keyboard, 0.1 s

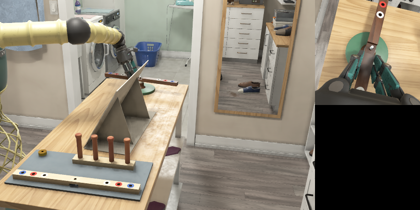R -131 627 1874, 41 90 -15, -34 0 -94, 31. Camera 715, 0 40 92, 100 -1 0

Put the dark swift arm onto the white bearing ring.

> z18
